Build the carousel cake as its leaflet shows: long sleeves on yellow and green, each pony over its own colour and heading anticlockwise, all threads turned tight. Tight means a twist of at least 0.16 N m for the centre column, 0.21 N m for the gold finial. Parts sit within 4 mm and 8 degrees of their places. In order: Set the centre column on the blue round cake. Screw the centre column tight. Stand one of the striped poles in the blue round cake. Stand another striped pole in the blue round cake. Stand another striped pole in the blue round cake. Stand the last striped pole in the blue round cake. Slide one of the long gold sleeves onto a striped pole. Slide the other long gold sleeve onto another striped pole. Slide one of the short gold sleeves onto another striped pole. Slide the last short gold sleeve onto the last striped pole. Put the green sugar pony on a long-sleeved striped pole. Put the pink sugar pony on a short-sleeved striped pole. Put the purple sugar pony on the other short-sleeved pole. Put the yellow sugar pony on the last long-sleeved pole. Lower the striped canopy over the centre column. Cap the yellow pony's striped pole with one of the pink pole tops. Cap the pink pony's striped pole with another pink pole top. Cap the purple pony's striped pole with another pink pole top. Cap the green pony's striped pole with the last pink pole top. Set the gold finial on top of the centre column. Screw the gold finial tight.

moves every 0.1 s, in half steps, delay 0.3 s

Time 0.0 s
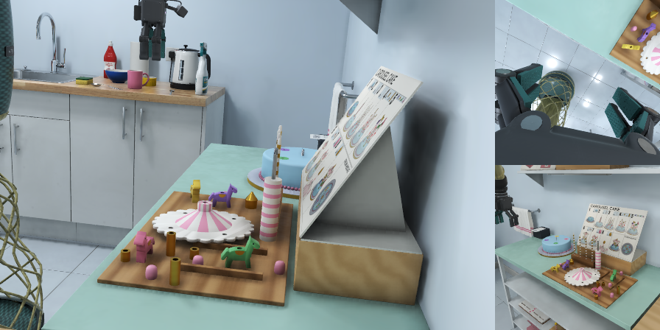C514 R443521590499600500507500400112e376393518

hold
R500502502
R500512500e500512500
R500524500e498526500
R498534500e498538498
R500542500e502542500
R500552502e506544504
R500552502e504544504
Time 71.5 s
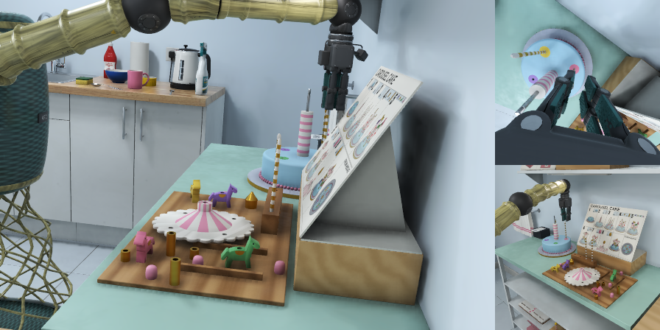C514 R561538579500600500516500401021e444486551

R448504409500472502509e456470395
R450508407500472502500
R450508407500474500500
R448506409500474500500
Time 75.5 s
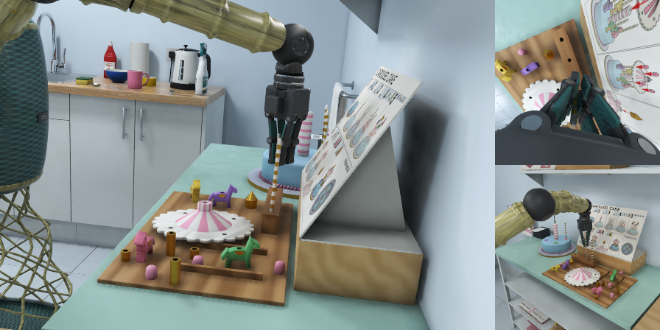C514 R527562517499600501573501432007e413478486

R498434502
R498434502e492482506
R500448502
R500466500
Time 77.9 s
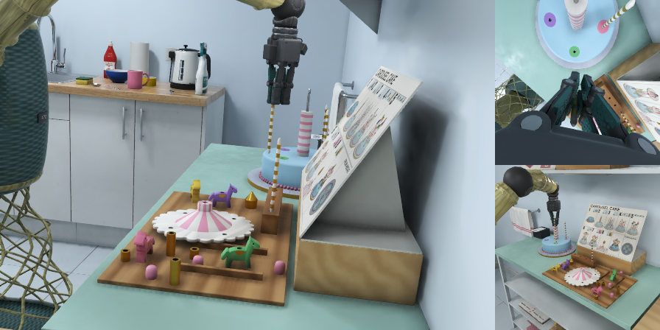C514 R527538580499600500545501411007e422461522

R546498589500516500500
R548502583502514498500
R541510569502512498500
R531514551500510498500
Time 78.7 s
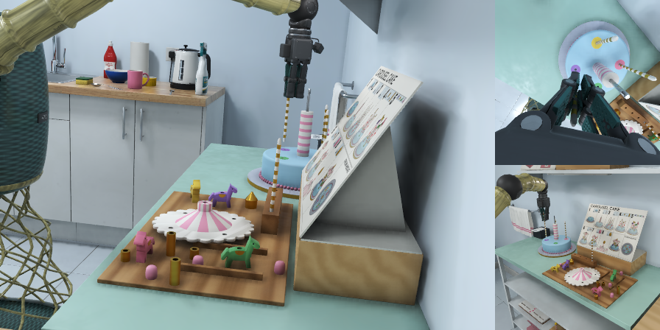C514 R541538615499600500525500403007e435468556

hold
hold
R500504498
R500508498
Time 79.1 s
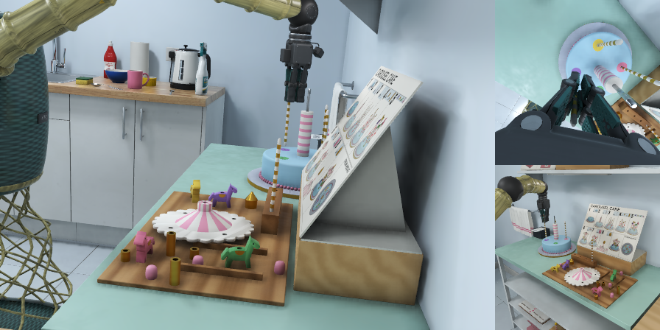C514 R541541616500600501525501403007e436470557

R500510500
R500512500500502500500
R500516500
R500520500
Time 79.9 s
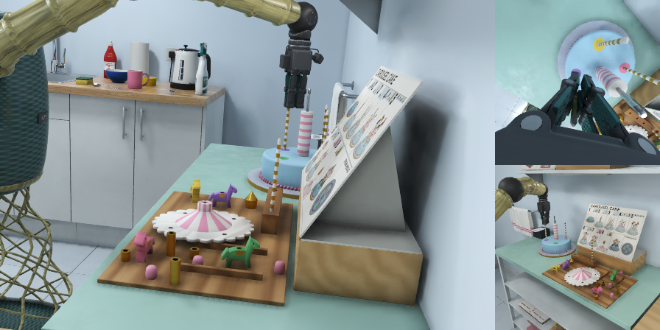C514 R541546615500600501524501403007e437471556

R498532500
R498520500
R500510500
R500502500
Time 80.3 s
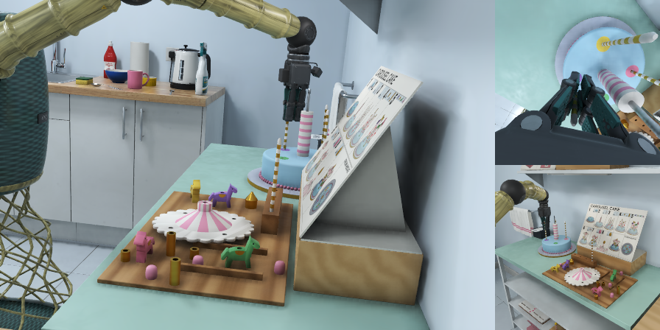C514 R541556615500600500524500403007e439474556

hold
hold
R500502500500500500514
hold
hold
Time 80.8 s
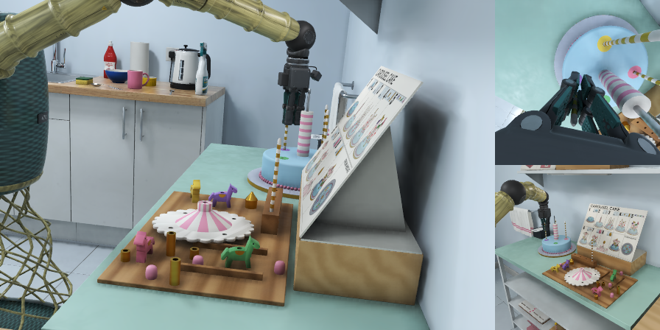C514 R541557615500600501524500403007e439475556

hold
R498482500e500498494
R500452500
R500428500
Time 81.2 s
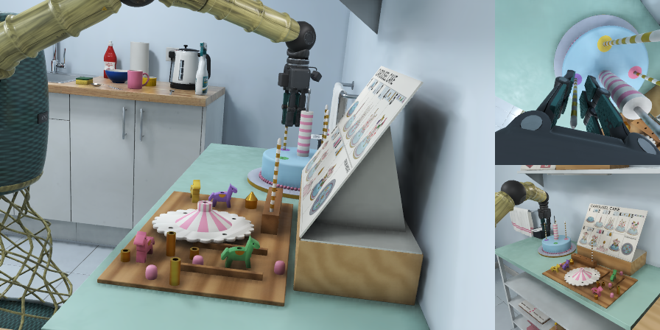C514 R541558615500600501524501403021e439475556

R496412500
R488424484500502500500
R471454455500506500500e473462457
R457478427500510502500e463456429
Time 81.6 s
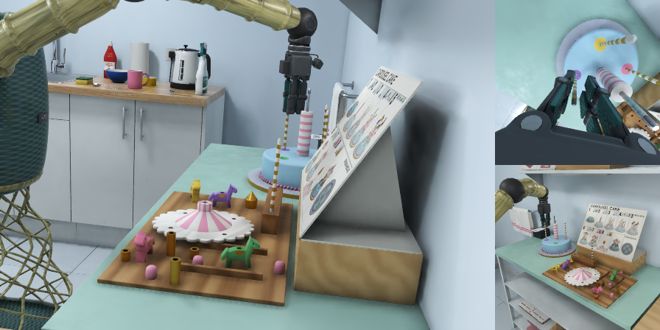C514 R541544615500600501524501403021e436470556

R448488411500514502500e456454419
R452494405498514500500e454460417
R462500401498514500500
R476504396500516502500
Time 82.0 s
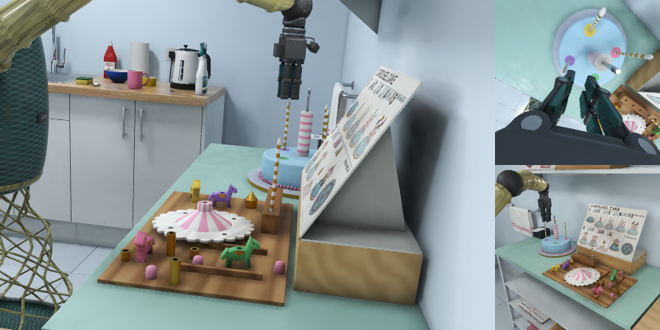C514 R534537604500600500519501402021e431463548

R490506392500516502500
R498506392498514502500e481504438
R500504392498514502500
R502504390500514502509
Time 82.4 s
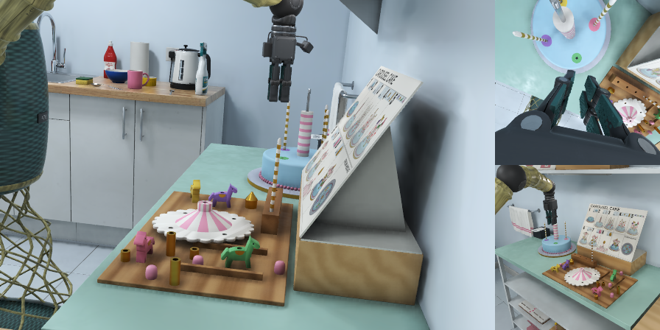C514 R527537582500600500508500400021e422456531

R500504390498514502500
R500504392498514500500e483510448
R500506394498514500500e483514448
R500508390498514502500e485514452
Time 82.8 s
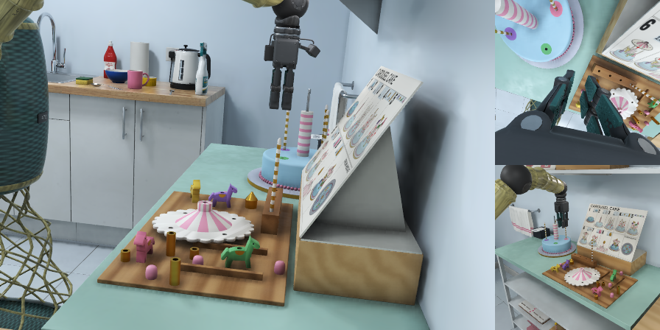C514 R527539554499600500495500400030e416457515

R500506392498514502500e485514456
R500504394498516500500e485514458
R500504392498516500500
R500504398500514500500
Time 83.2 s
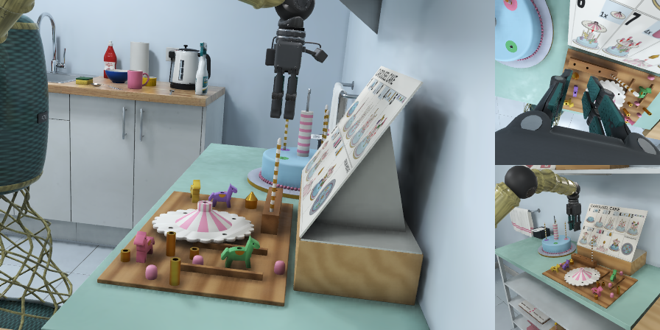C514 R527540530498600499485499401030e413460504

R500504410500512500500
R499502428498508502500
R499500452498506502500e498512484
R502500474498504500500
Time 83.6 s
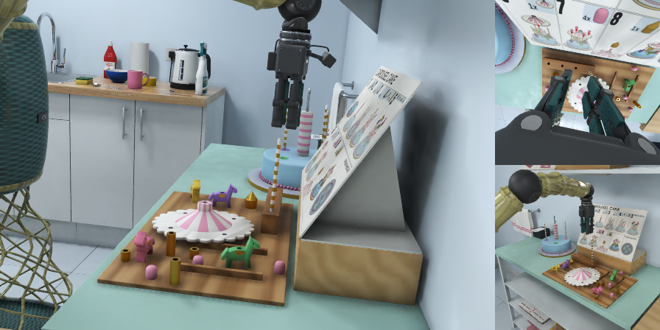C514 R527541508498600500474499403030e410464496

R500500490
hold
hold
hold
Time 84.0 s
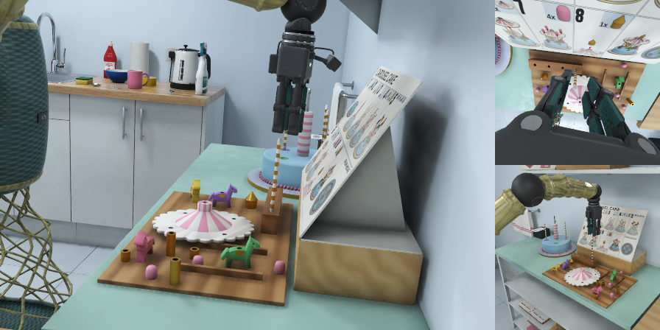C514 R527542500497600499471498404030e410466494

hold
R500520502
R500544502
R500558502
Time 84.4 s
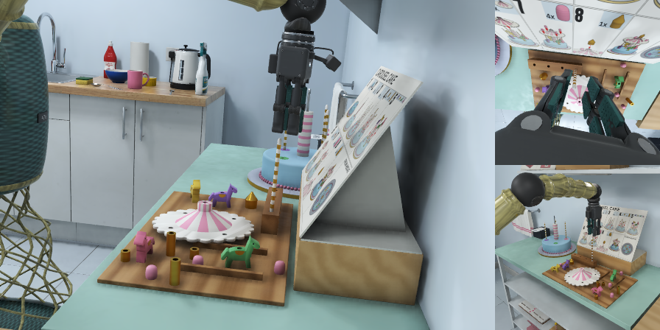C514 R527542500497600499471498404030e410465494

R500560500
R500556502e506520490
R500548502e506520488
R500536500
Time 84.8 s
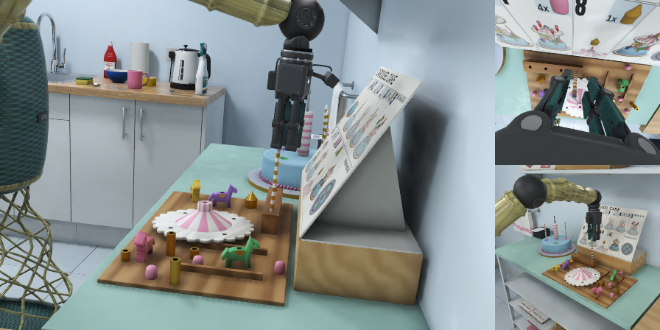C514 R527551501497600499471498404030e411467493

R498526502
R498512502
hold
hold
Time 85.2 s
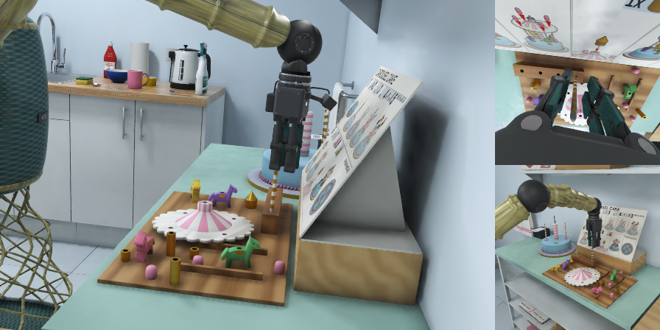C514 R527561501497600499471498404030e413471492

R500498502500500500470
hold
hold
hold
hold
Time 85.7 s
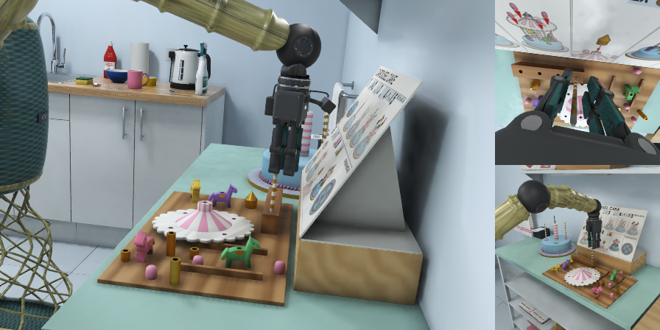C514 R527562501497600499471498404024e413472491

hold
R500484500
R500460500
R498440502
R498432502
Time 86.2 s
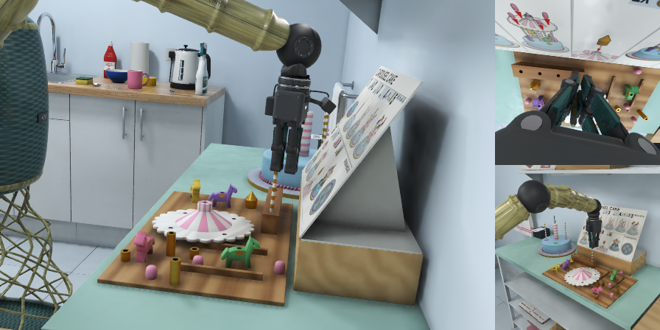C514 R527562501497600499471498404007e413471492

R500438502e490486504
R500456502
R500478500
R500490500
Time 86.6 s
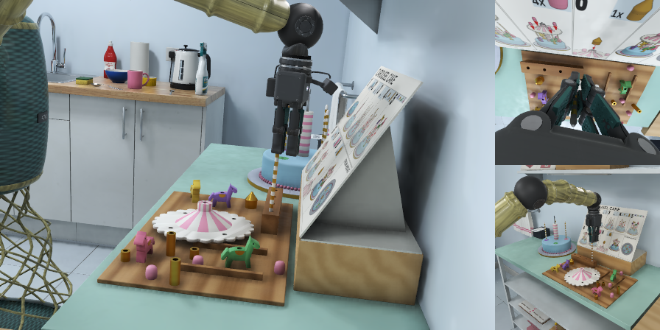C514 R527551501497600499471498404007e411468493

R500496502
hold
hold
R503498530500502498500
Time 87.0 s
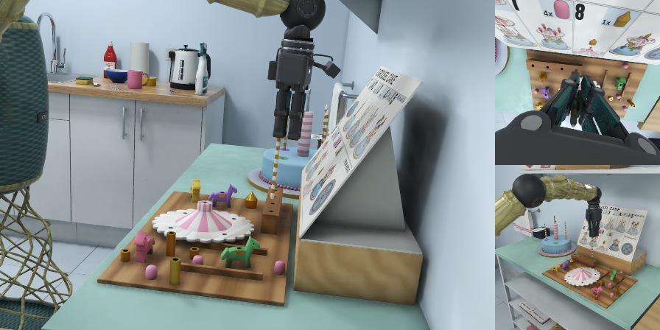C514 R527545501497600499471498404007e410466493

R507494562
R510490590500502500500
R512490604500504500500e521486546
R512490606e521488548
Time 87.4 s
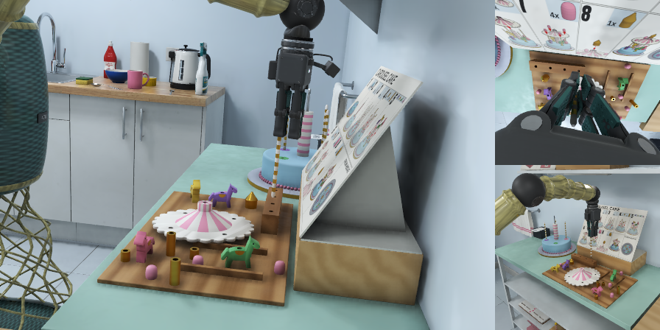C514 R528544507498600499470498405007e411465496

R512490606502504498500e521488550
R514490608e521488554
R514490608502504500500e523490556
R512492608e523492558
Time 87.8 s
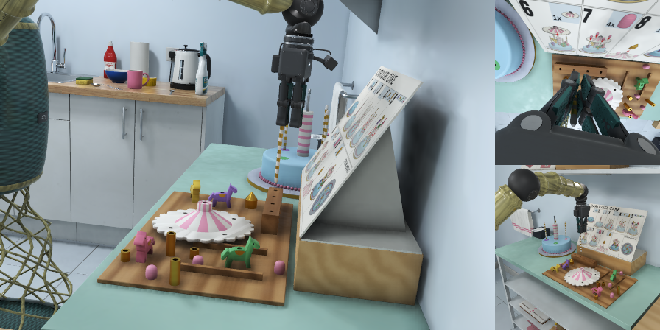C514 R530543527498600499468498405007e415462504

R512492606502504498500e521494558
R512492606e521496560
R512490608502504500500e523498564
R512490608500504500500e523500566
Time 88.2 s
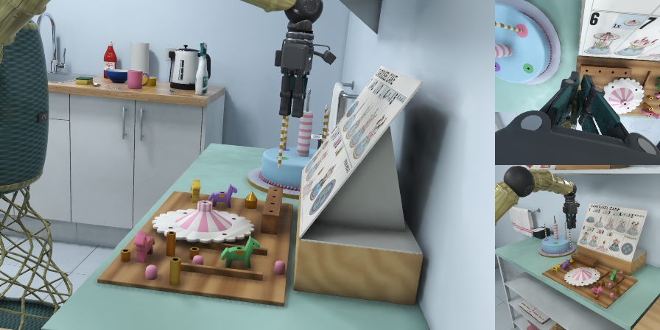C514 R533541550498600500466499406007e420460517

R512492604500502498500e521502564
R510494588502502498500e517504556
R509496568e515506544
R505508540e510506524
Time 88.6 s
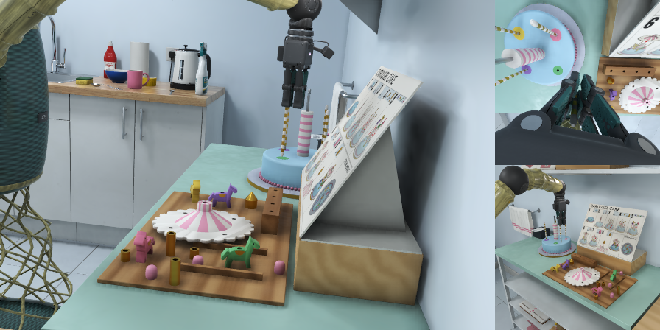C514 R536539576499600500463499407007e426460535

R502518516500502500500e506506508
R500514504
hold
hold
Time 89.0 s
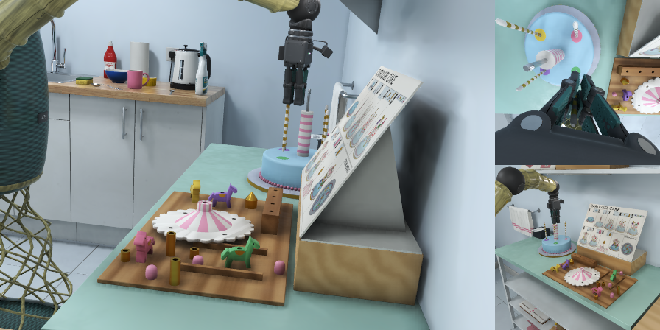C514 R538540586499600500462500408007e428461541

hold
R500504498
R500510498
R500512500
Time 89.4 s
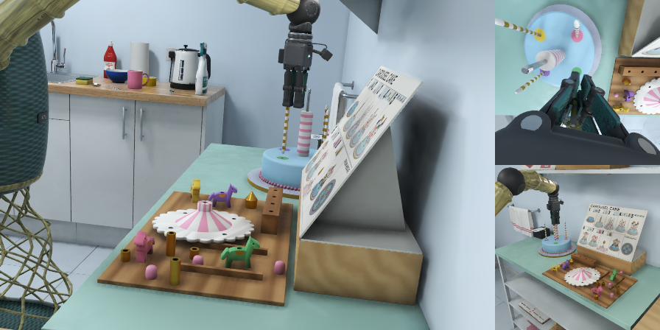C514 R538541587499600500461500408007e428461541

R500512500
R498514500
R498520500
R500532502
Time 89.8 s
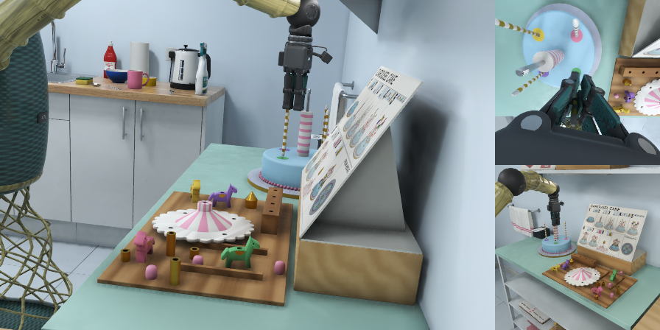C514 R538543586499600500461500408007e429462541

R500542502
R500546500
R500542500
R500530500e508512492
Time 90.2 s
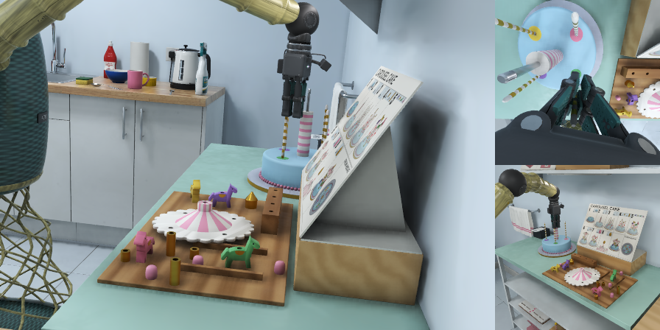C514 R538549586499600500461500408007e429463541

R500520500
R500510500
hold
hold
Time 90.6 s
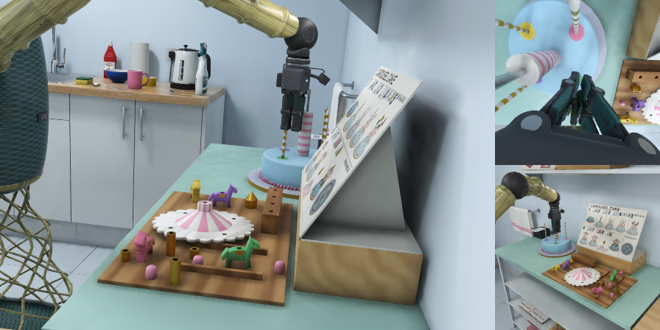C514 R538557586499600500461500408007e431465540

R500502500500500500514
hold
hold
hold
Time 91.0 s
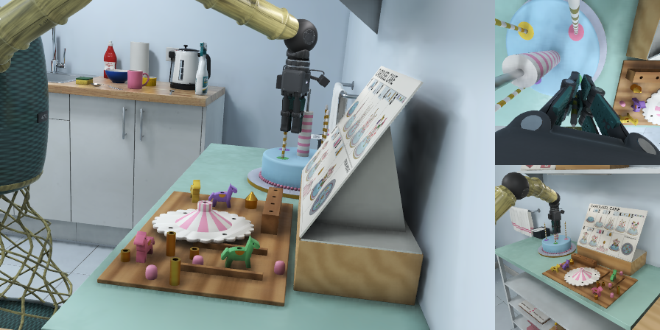C514 R538558586499600500461500408007e432466540

R498482502
R498454502
R498428500
R498412500
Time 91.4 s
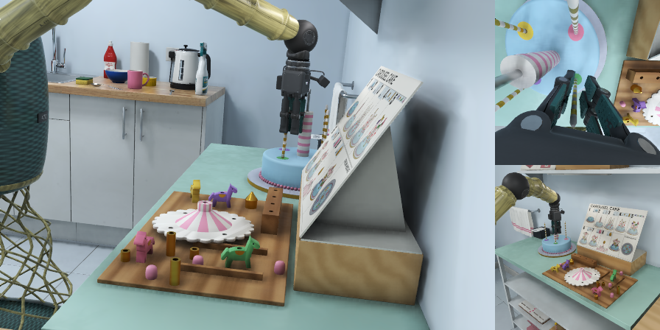C514 R538558586499600500461500408021e432466540

R494422482500500498500e476474486
R483450452498502494500e467470463
R473480425498504494500e457466445
R464500409496504492500e453466435
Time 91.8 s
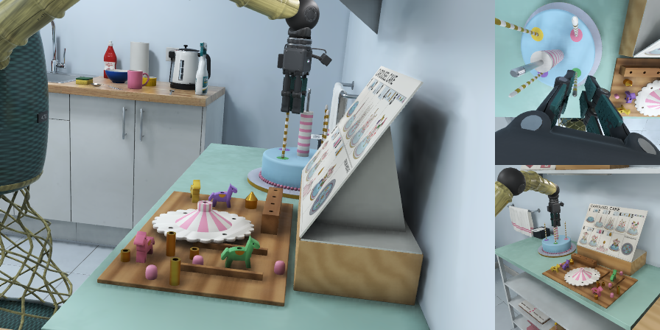C514 R537542586500600500461500408021e429461541

R464516403496506492500e451472431
R464524401496506492500e451476433
R464526401496504492500e451480437
R462526403496504492500e451482439
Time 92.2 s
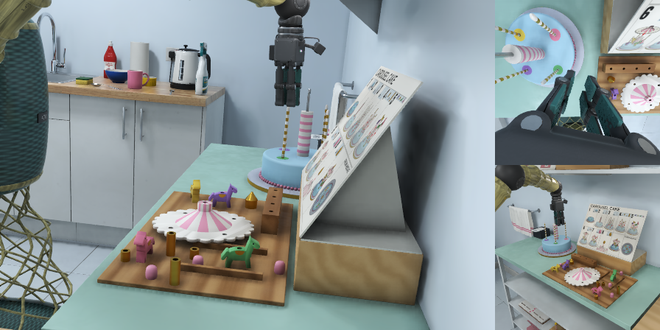C514 R531539569505600498459500409021e420454530

R462526405494506492500e453486443
R464526403494506490500e453488445
R464528403494506492513e453492447
R464526403496506492500
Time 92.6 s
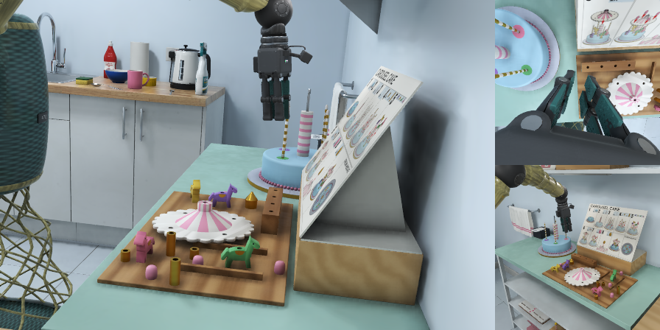C514 R523545547512599495455501410021e409450516

R464526403496506492500
R462528405494506492500e455496455
R462528405494506492500e457498455
R464528403494504492500e457498459
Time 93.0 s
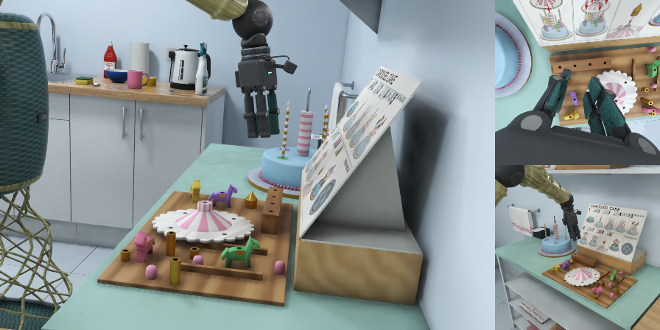C514 R515551525518598491452501413034e398448503

R464526403494504492500e457500461
R464526403494506492500e459502463
R464526405494506492500e461504465
R464526405494506492500e461504467
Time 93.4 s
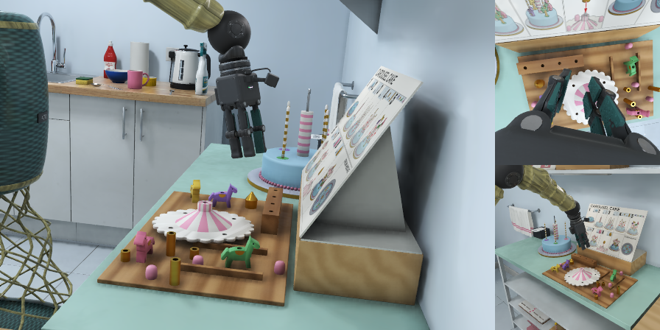C514 R506558501525596486448501415034e386447491

R462528403492506492500e463506469
R464526403492506492500
R462528405494506492500
R464526405494506492500e467508471
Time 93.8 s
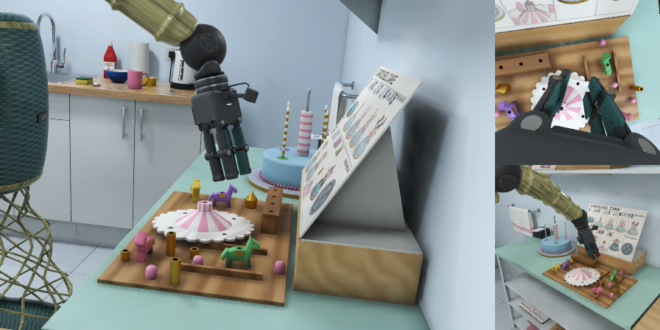C514 R499564480530593481445501417034e377449483

R464526403494506492500e469512471
R464526401492506492500e472510477
R464524409492506492500
R468522421494504494500
